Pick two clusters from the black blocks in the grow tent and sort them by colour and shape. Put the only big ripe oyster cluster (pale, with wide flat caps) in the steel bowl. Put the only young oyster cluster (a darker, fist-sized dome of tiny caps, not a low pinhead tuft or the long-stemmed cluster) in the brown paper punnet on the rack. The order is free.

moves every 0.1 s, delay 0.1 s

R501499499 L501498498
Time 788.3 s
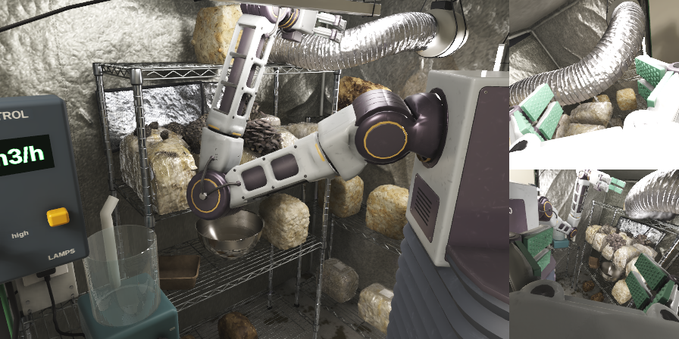C519 R652521473400507498498506600112e719603424 L543489489562518576575512435112e483574427

R501497499 L501497498
R501492498e500493500 L501492498e500493500
R501486498e499487499 L501485499e500487500
R501479498e499480500 L501479498e500480500
R501475498e501477502 L502475498e498476500
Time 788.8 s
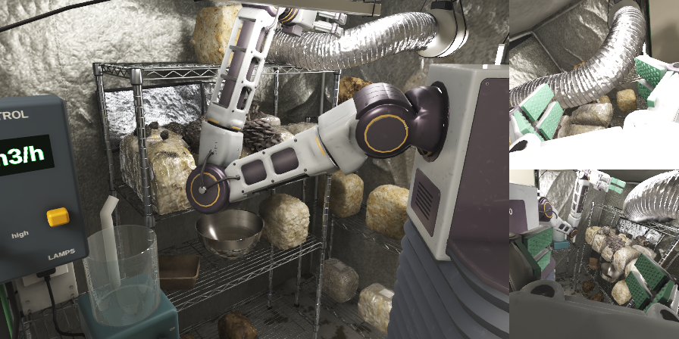C519 R652516473400507498498506600112e719598424 L543484489562518576575512435112e483568427

R501472499e502475504 L501472498e497472500
R503475498e500477502 L502468496e493465500
R504477495e499479500 L502465492e486454500
R504501493e498500496 L505495492501500500500e503501499
Re499506501 L504502489495500502500e491495499
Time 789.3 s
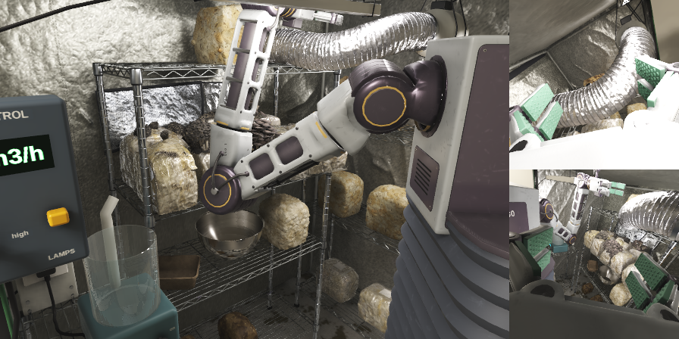C519 R652508474400507498498507600112e720590424 L544478492564505576575515436112e490571428

L502500490e492495498
Le486485498
hold
L499496500
R502499499 L496496504497496502500
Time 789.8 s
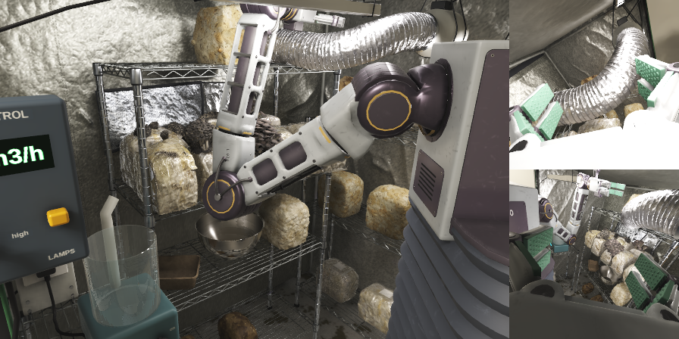C519 R652508473400507498498506600112e720590425 L544479490564504577575516436112e491573427

L493497510499494499500
L488501518501492496500
R500499500 L482505525504490494500
L478506530506488492500
L477505530508487491500
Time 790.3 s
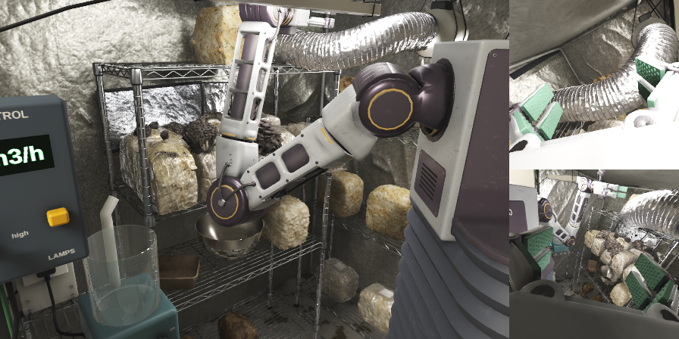C519 R652508473400507498498506600112e720590425 L536480501552494585585512449112e496579425

L477504526510487490500
R502498498 L478503522511487491500
L479500518511486491500
L480498514512486492500
L482497509513487493500
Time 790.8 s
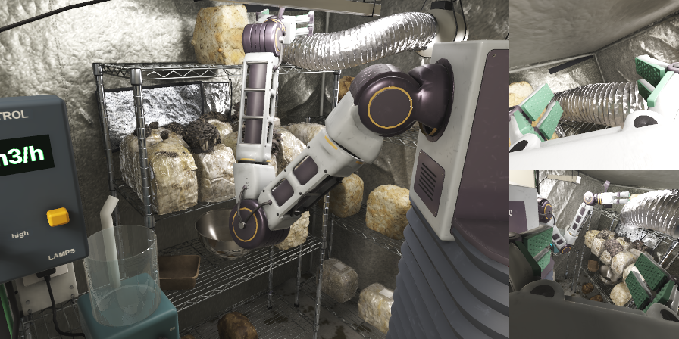C519 R652508473400507498498506600112e720590425 L524481514527470591596504472112e509591422

L485497506514488494500
L488497502514488496500
L490498499515489497500
L493502494517491499500
L496507491516492500500
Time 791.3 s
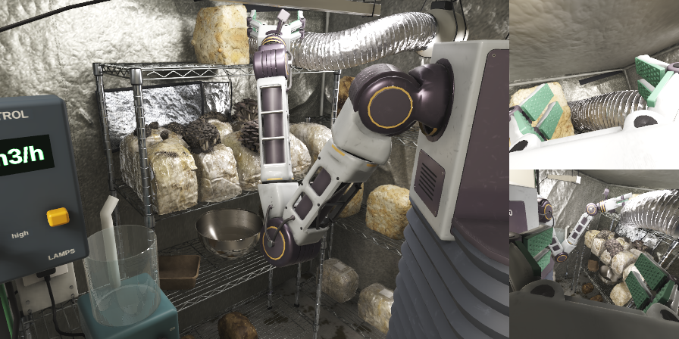C519 R652508473400507498498506600112e720590425 L517481515507444583600502493112e525600419

L500510489511497500500
L504510489505502501500e493501468
L504511490502504501500
L505510490502504501500
L506511490502504501500
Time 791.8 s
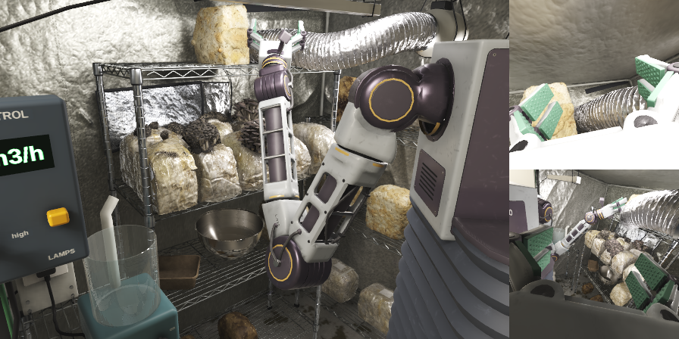C519 R652508473400507498498506600112e720590425 L518488510508436576600503492112e522601401

L505509491502505501500
L505507494501505500500
L506507496500505498500e454460464
L507507495500505498500e467465474
L508506495500505499500e472466478
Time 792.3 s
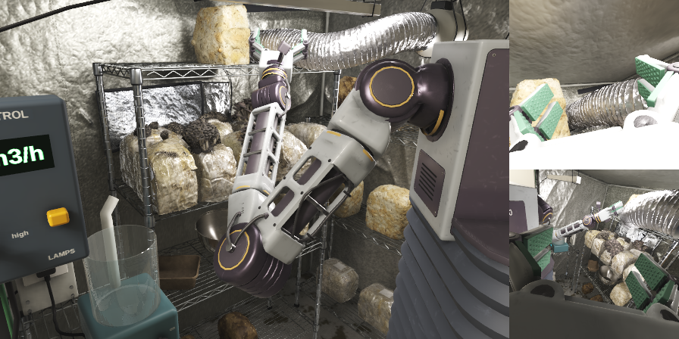C519 R652508473400507498498506600112e720590425 L521493507514435575599502484112e499582379

L508505495500505499500e478470483
L507505495501505498500e487479489
L510514493500507495500e494485487
L514528490500511491500e497484481
L514536489500512488500e498486481
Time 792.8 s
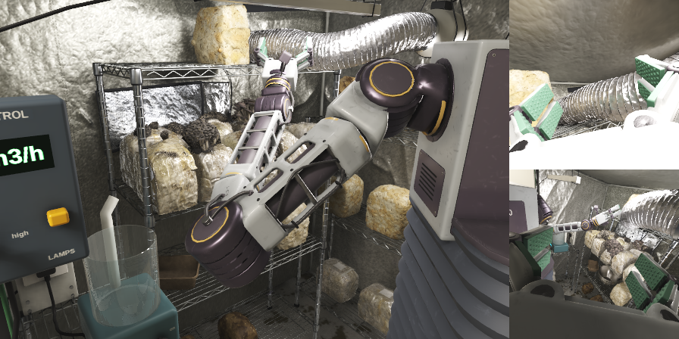C519 R652508473400507498498506600112e720590425 L526501504518434573595494471112e493570369

L512538492499511485500
L512534499501507485500
L513527507505503486500
L514523511508500487500
L514524511508499486500
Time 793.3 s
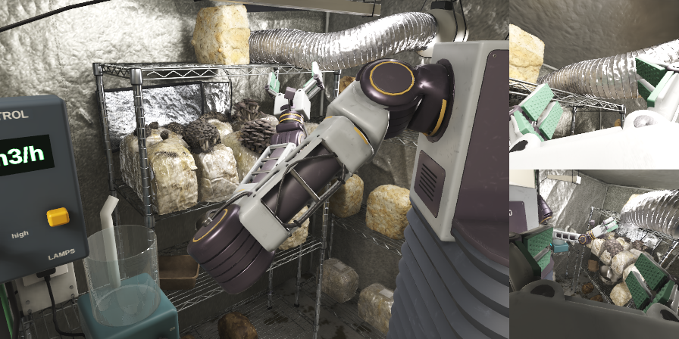C519 R652508473400507498498506600112e720590425 L532519505507426567587472460112e495575373

L514524508507498484500
L512524503507498483500
L509523499506498483500
L504523494504498483500
L498523489502498482500
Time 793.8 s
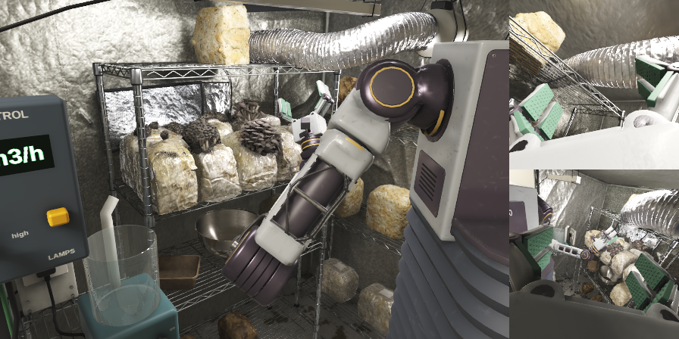C519 R652508473400507498498506600112e720590425 L537532507479421558576450459112e508591382

L494524486500498482500
L492524484499498482500
L490523483499498481500
L489524484498498481500
L489523486497497482500
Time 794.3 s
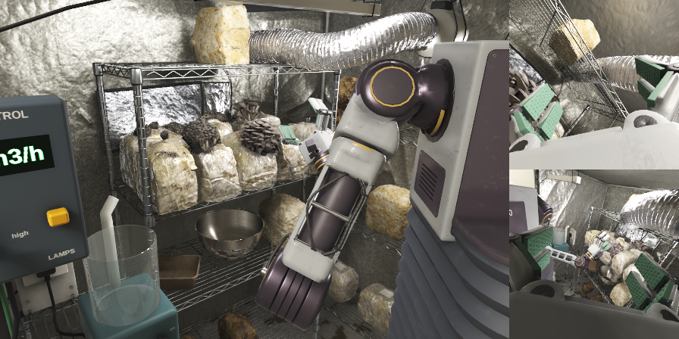C519 R652508473400507498498506600112e720590425 L532546499452434558556426462112e522595373

L489523488496496482500
L490523490494496482500
L490522493493496483500
L491519496492496484500
L492517499491496484500
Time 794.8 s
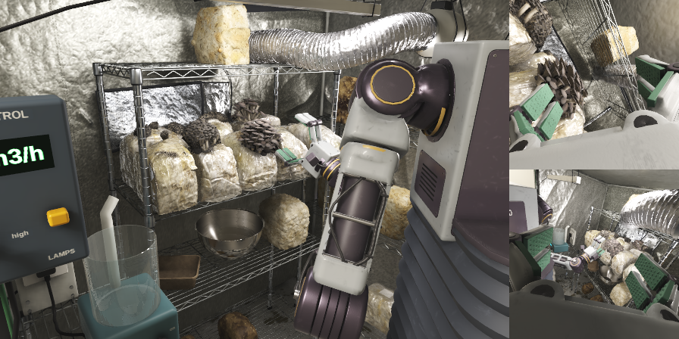C519 R652508473400507498498506600112e720590425 L527558495431460560532408475112e536597366

L493514502490496485500
L494511504489496486500
L494508506488496486500
L495505507488496488500
L497503506489497490500
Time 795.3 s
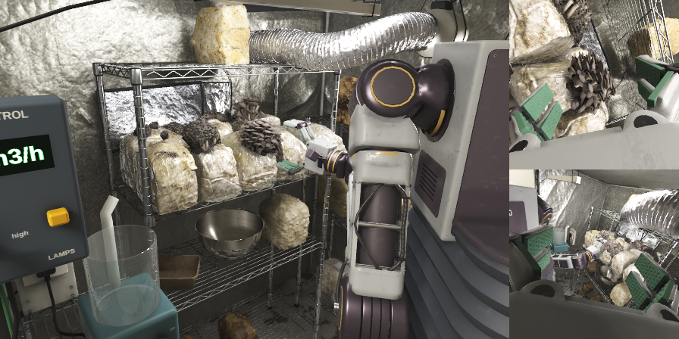C519 R652508473400507498498506600112e720590425 L524564498420491559508400497112e554602370

L498501505491498492500
L498500503493498494500
L499500502496499496500
L499499500498500498500
hold
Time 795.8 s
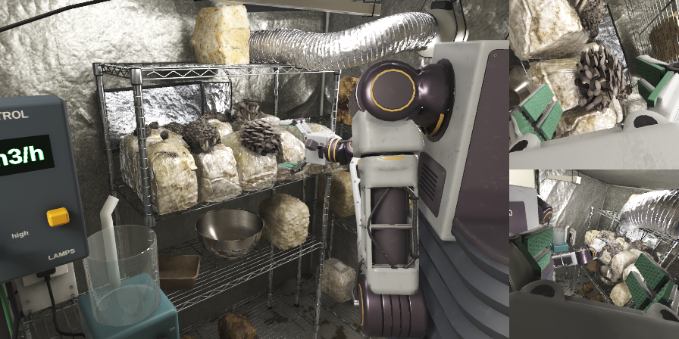C519 R652508473400507498498506600112e720590425 L523565500418506557499400508112e561604377

hold
hold
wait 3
L499498498
hold
hold
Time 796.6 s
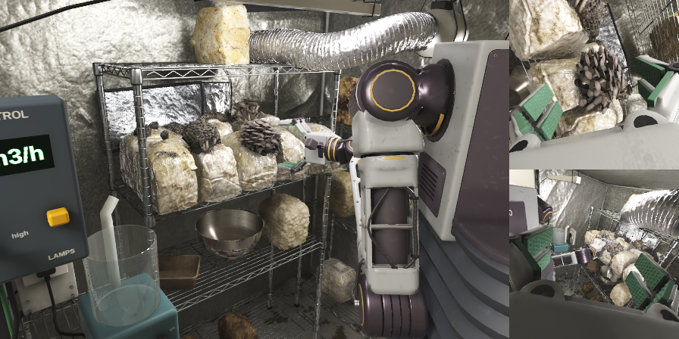C519 R652508473400507498498506600112e720590425 L523565500418506557499400509112e561604376

hold
R499498499
R499495499e499496500 Le501496501
R500491498e499492500 L499500499e500491498
R500488498e500488499 Le499486496
R499486498e500486499 Le498484495
R499483499e500483500 Le497481495
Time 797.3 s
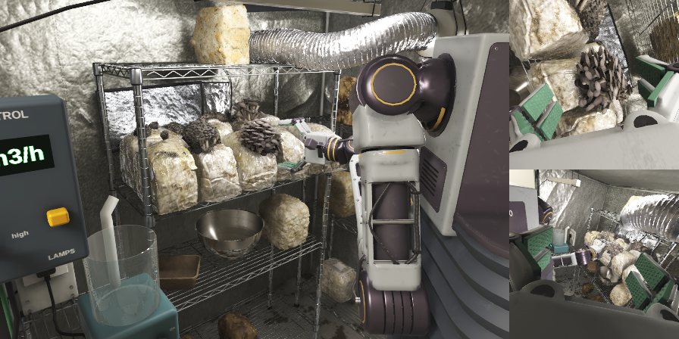C519 R652504473400507498498506600112e720586425 L523565500418506557498400508112e561599374

R499481499e499481500 Le497479495
R500479499e499479500 Le497477495
R500478499e500479500 Le497477495
R499478499e500479500 Le497478496
R499479499e500479500 Le497478497
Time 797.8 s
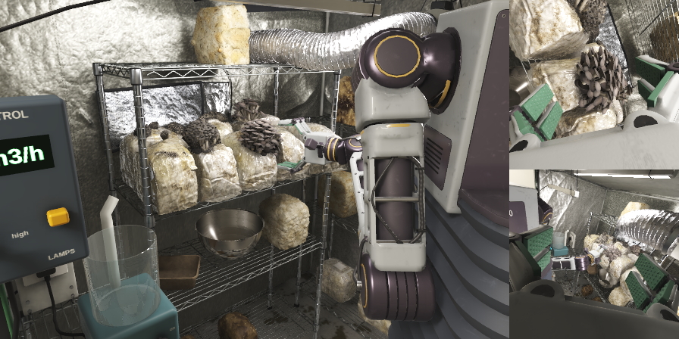C519 R652494473400507498498506600112e720575425 L523565500418506557499400508112e559587370

R499480498e499480499 Le498478497
R500481498e499481499 Le498479498
R500483499e499483499 Le498482499
R500486499e500486500 L500499499e499486500
R499489499e500489501 Le499490501
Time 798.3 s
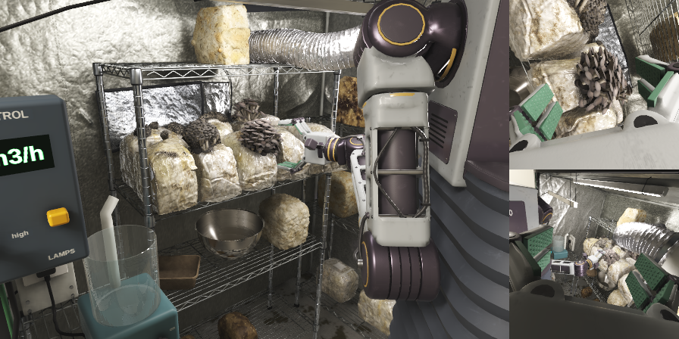C519 R652484473400507498498506600112e720566425 L523565500418506557499400508112e557576368

R499492499e500493501
R499495499
hold
hold
hold
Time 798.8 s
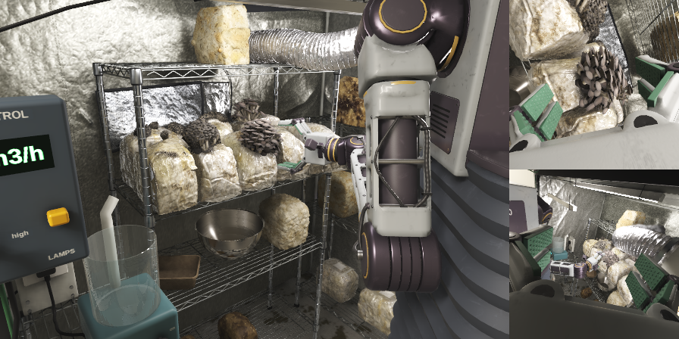C519 R652482473400507498498506600112e720564425 L523565500418506557499400508112e557574368

R500498498
L499498499
L496497500499502498500
L493496502498505497500
L489495504497508496500
L485493506496510494500
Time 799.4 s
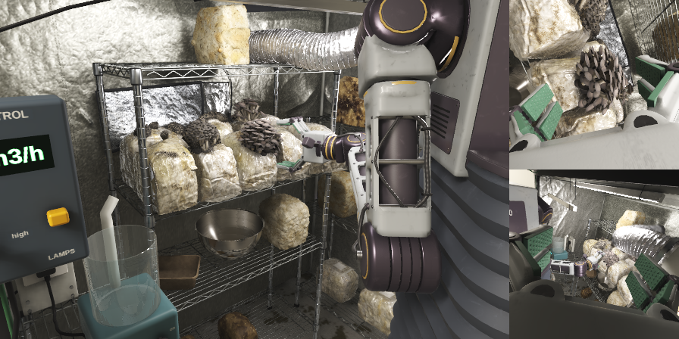C519 R652482473400507498498506600112e720564425 L521564501421510561496401511112e555574367

L483492507495512493500
L483493507494513493500
L484495509495513494500
L486497511496511495500
L487500513496510495500
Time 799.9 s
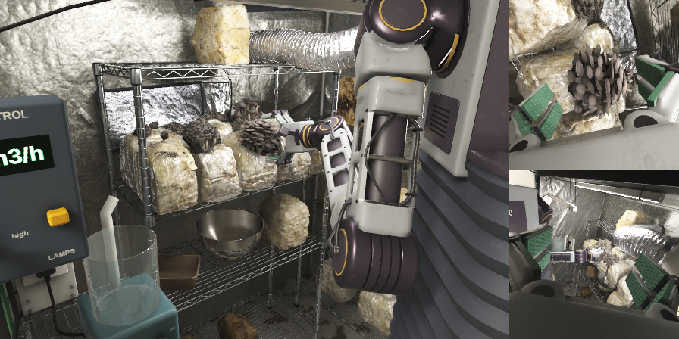C519 R652482473400507498498506600112e720564425 L513562506438524575489403522112e541572365

L488503516497508495500
L490504514498505497500
L493503511499503499500
L495502508
L495501506
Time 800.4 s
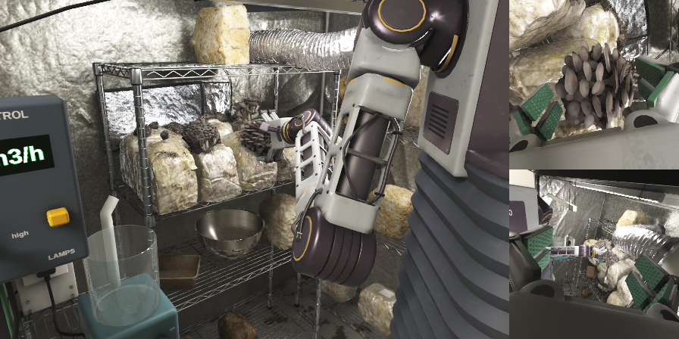C519 R652482473400507498498506600112e720564425 L507564514448530580486405527112e531571370

L497501503
L498499501500500500500
hold
hold
L500498499500500500485
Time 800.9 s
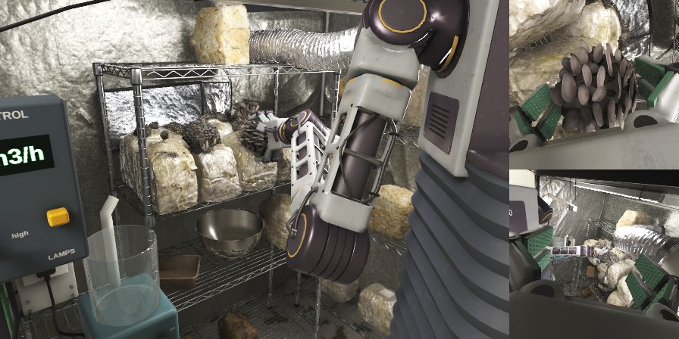C519 R652482473400507498498506600112e720564425 L506565515448531580486405528112e530571371

hold
hold
L500497500
hold
hold
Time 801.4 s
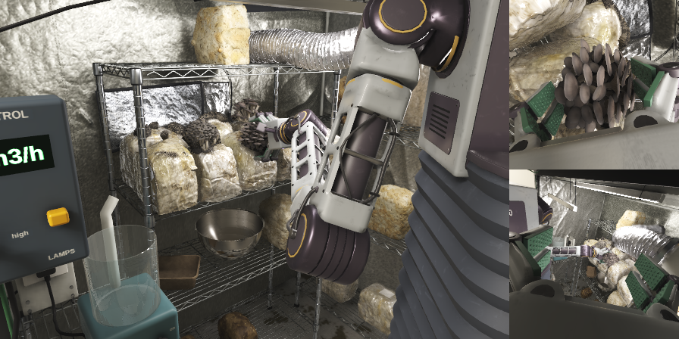C519 R652482473400507498498506600112e720564425 L507565515448531580485405528103e530571371

hold
L499495501
L499492501501500500490
L499489501
L499487500
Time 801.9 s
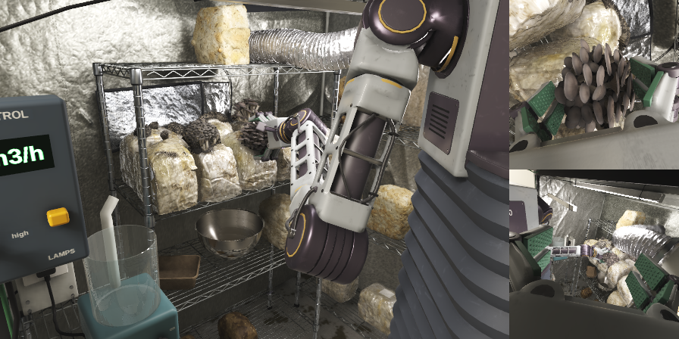C519 R652482473400507498498506600112e720564425 L506564515449533579485406529102e529571372

L500483499
L502486497500500500504
L503482496
L503480495
L502486496
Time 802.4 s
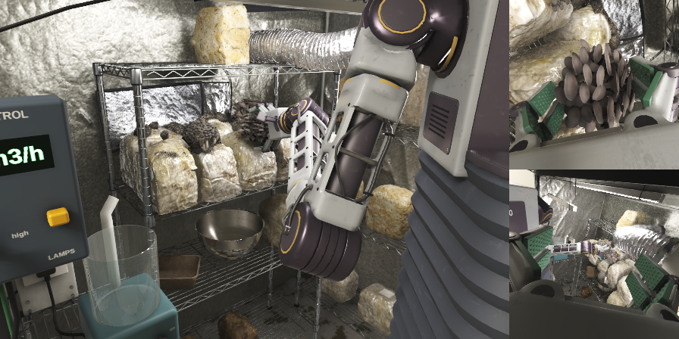C519 R652482473400507498498506600112e720564425 L507556514449532580485405528102e527571374

hold
L500498499501500501500
hold
hold
L501498498
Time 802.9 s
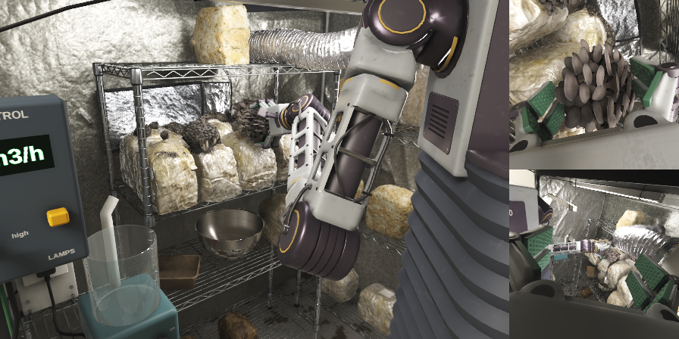C519 R652482473400507498498506600112e720564425 L507555514449531580486405528102e527571374

hold
hold
L502497498
hold
hold
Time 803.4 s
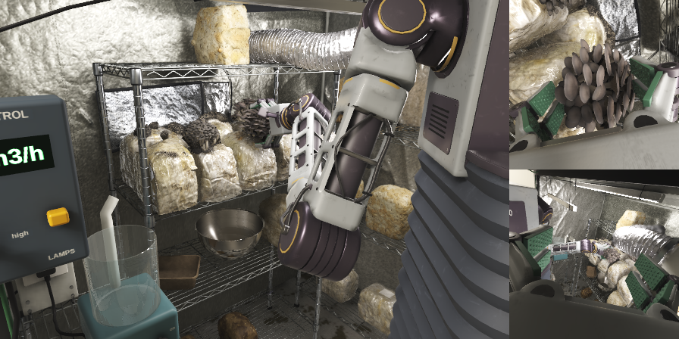C519 R652482473400507498498506600112e720564425 L508555514449531580486405528102e528571373

hold
L503498496503498501500
L506498493505496503500
L513499488507494504500
L519499483509493505500
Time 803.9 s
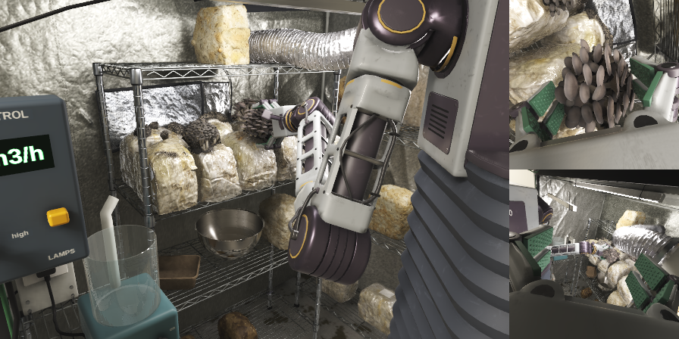C519 R652482473400507498498506600112e720564425 L510555511443524579488403521102e535572370

L525499479510494506500
L528500477509495506500e524493477
L529502475508496506500e504488477
L532505471508499505500e500483471
L533511467507501504500e500478465
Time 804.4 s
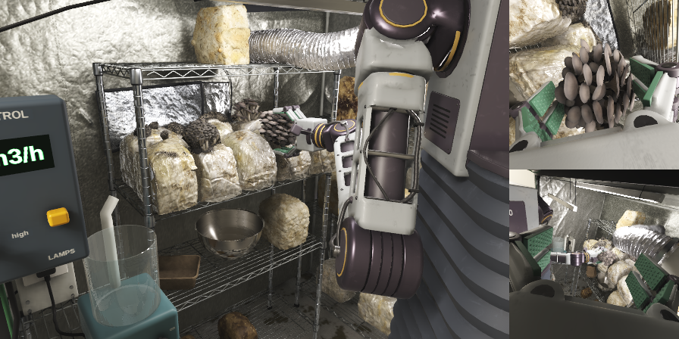C519 R652482473400507498498506600112e720564425 L525556499435506576496400505102e546567356

L528520464504504502500
L519530467500506500500
L507541477495506497500
L497549489492505495500
L492551499490503493500
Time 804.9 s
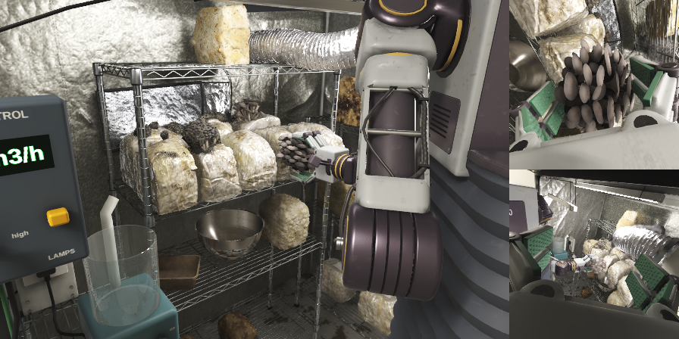C519 R652482473400507498498506600112e720564425 L533574485443509581495400507102e541555342

L492552504489501492500
L492550505491500493500
L490550505493500495500
L487549506495501496500
L483548508496502497500
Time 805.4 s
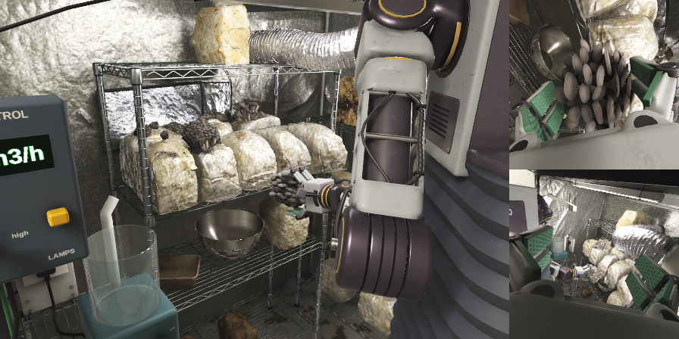C519 R652482473400507498498506600112e720564425 L528603489446527579485404522102e541560348

L479545510497503498500e484510519
L476541514499504499500
L472537519500504500500
L470532521501503500500
L471526522501503500500
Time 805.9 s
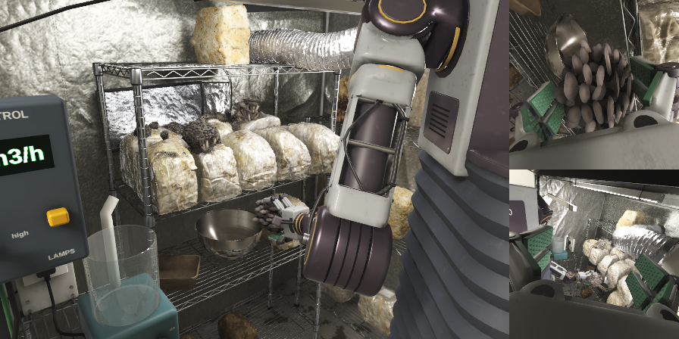C519 R652482473400507498498506600112e720564425 L515625498451528582485404524102e532566360

L475521520501503500500
L479515516
L485510511500501500500
L493504505500501500500
hold
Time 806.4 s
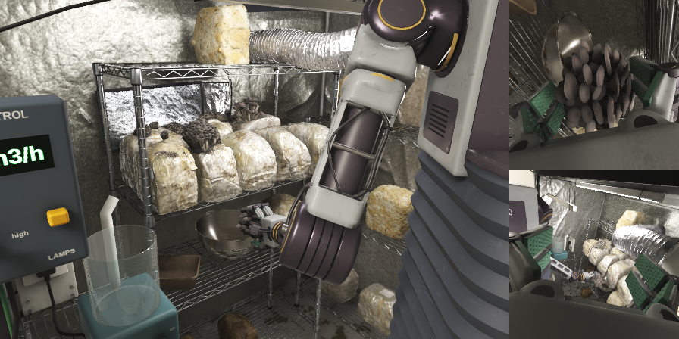C519 R652482473400507498498506600112e720564425 L505634506454528584486404524102e527569369

hold
hold
hold
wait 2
L500498500
hold
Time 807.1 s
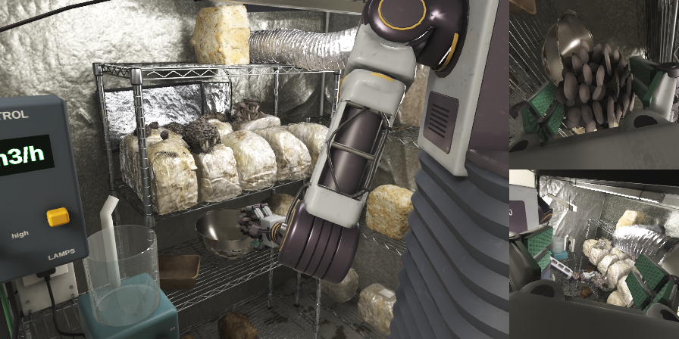C519 R652482473400507498498506600112e720564425 L505634506454528584486404524102e527569369

hold
L495499507
L490500516
L484500524499500499500
L480500528
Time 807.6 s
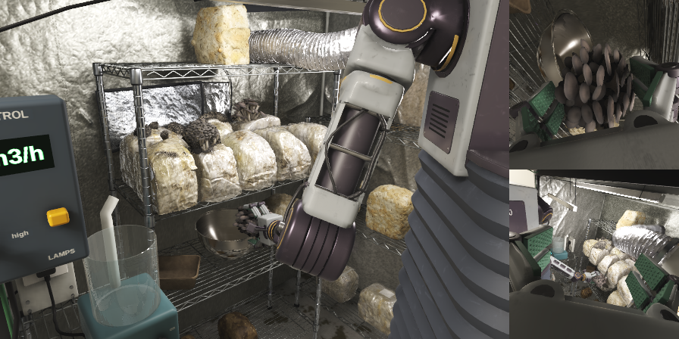C519 R652482473400507498498506600112e720564425 L501635512454528584486404525102e526571375

L479497531499500499500
L479494531
L479493532
L479496530
L480502528
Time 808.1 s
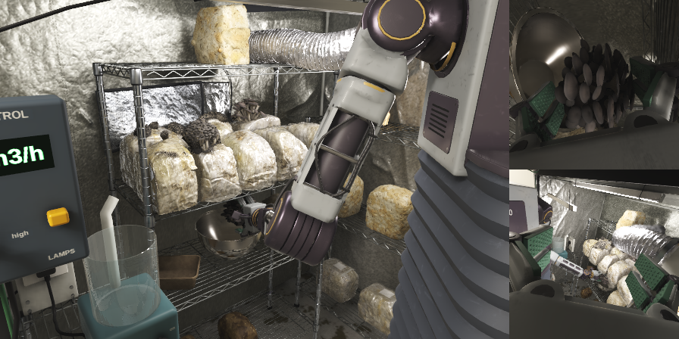C519 R652482473400507498498506600112e720564425 L489634530454529584485404526102e522573391

L482506526501500500500
L484511523
L485515520
L488519516498500499500
L491521512495500497500
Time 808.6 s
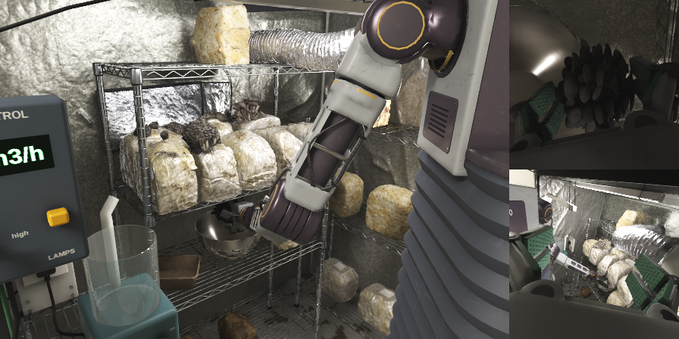C519 R652482473400507498498506600112e720564425 L480641543454530584485404526102e521573408

L494521508493500496500
L496518505493500496500
L498516502493500496500
L499513501492500496500
L500510501493500496500
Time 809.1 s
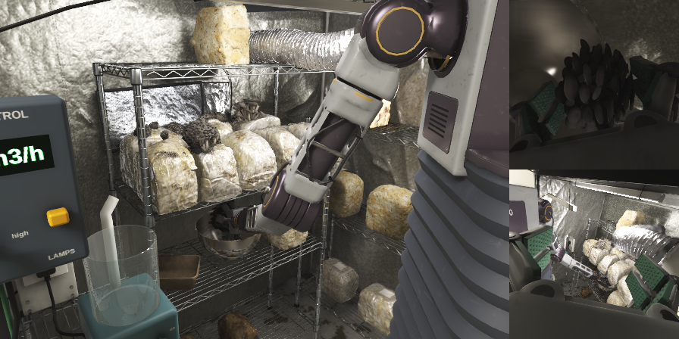C519 R652482473400507498498506600112e720564425 L478652546457544579479410538102e522573417

L500508500494500496500
L500508499494500496500
L501508499494500497500
L501507499494500497500
L502506498495500497500
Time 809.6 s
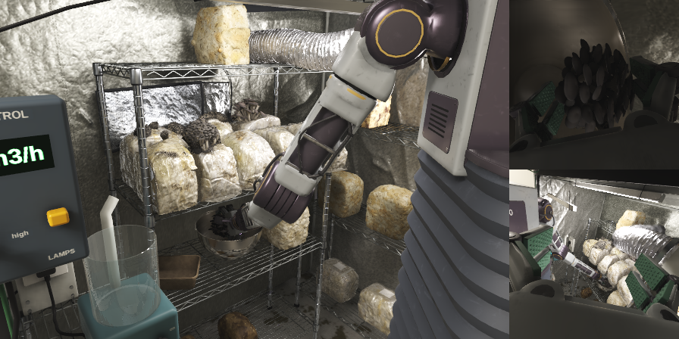C519 R652482473400507498498506600112e720564425 L478658546460555573473417548102e517569422

L502505497496500497500
L502505497496500497500
L502504497496500498500
L501503497496500498500
L502502497497500498500
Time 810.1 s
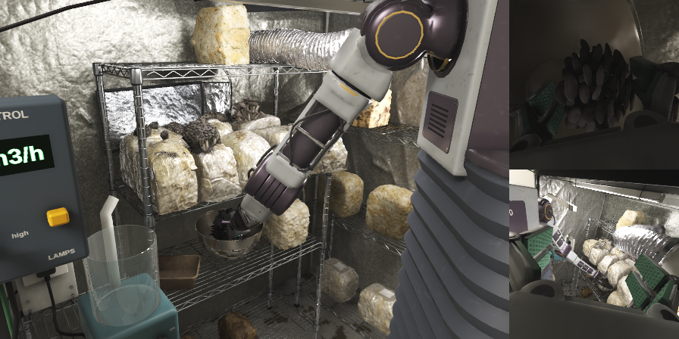C519 R652482473400507498498506600112e720564425 L478662545463563568469422555102e513566425

L502502498497500498500
L502502498
L501501498498500499500
hold
hold
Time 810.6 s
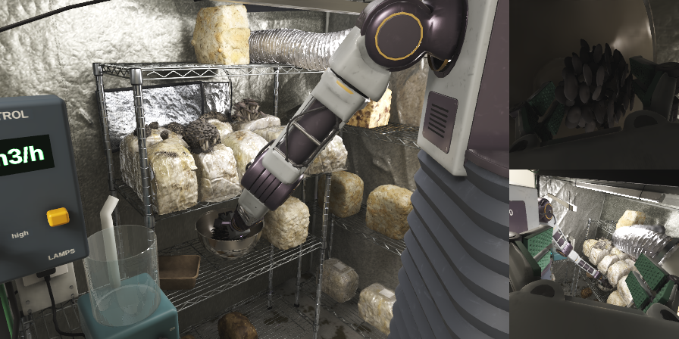C519 R652482473400507498498506600112e720564425 L479664545464567565467426558102e512565427

hold
hold
hold
L501498499500500500510
hold
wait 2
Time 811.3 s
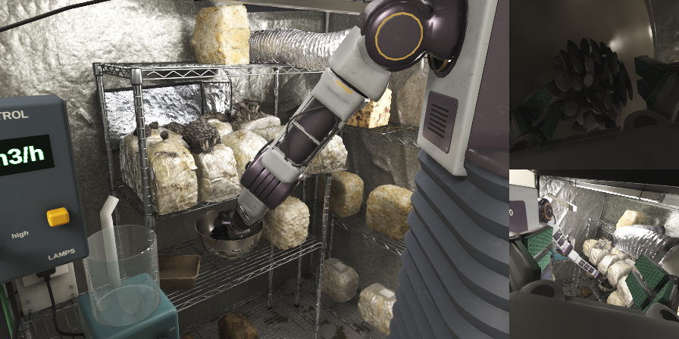C519 R652482473400507498498506600112e720564425 L479664545464567565467426558112e512565427

L501497499
L503494497501500501500
L505490494503500501500
L506488492504500502500
L506486492504500502500
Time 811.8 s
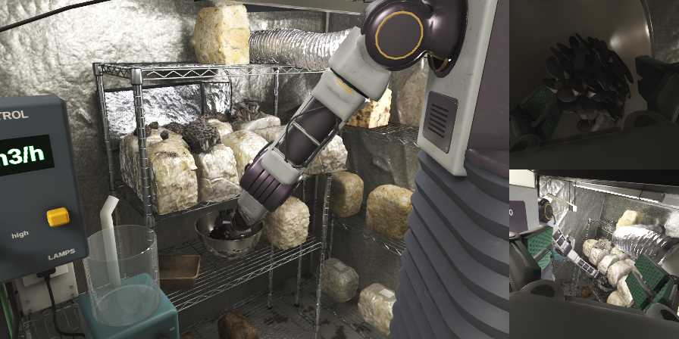C519 R652482473400507498498506600112e720564425 L480662543464565567468424557112e511566422

L506485493504500502500
L505483494505500503500
L504482496506500503500
L502480497507500504500
L501479497507500504500
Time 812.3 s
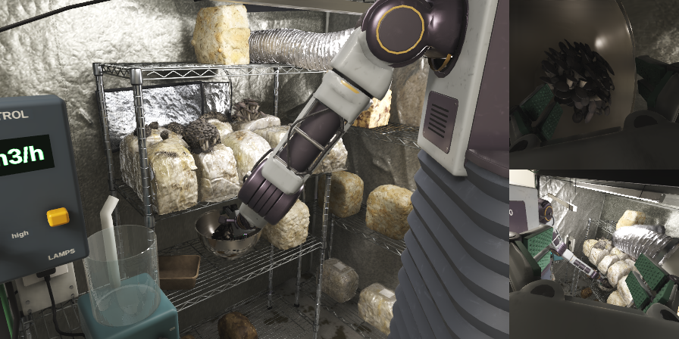C519 R652482473400507498498506600112e720564425 L482654540461557572472418550112e511568412

L503479496508500504496
L504477495509500505500
L506475492509500506481
L508471488509500506500
L512470483510500505485
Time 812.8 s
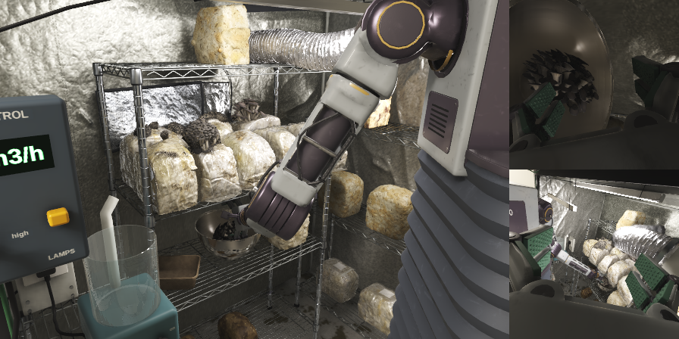C519 R652482473400507498498506600112e720564425 L484643538457542580479409537094e516571401

L518474474508500504500
L523482466506500503500
L527493460
L530503457502500501500
L530504456
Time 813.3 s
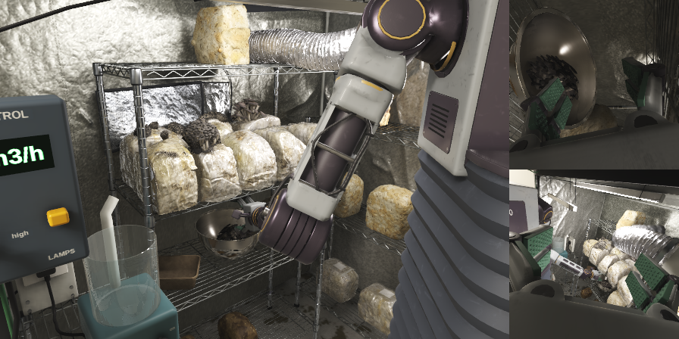C519 R652482473400507498498506600112e720564425 L495634522455532583484405527086e523571381

L528500458
L524496463
L520494471
L512495484
L504498495
